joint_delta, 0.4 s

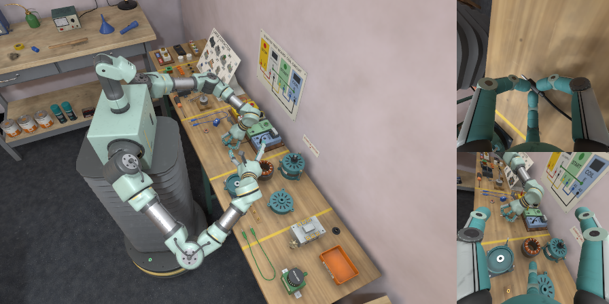R joints 46 43 -34 107 -94 72 -143, 503 -86 302, 15 93 -34, 97 -20 -11, 142, tips 0 -82 147, 71 41 147, -71 41 147. L joints 67 33 -91 74 -119 116 68, 425 215 25, -54 -6 -84, 32 91 -27, 12, tips 0 15 132, 11 -6 131, -13 -7 132. Torso joints 419. Base. Camera 371 -786 1220, 4 62 -78, 100 -7 0

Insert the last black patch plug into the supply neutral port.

R501500500500500500501500 L533510511521494549491488t500496498i496502498m504503497 B500500500
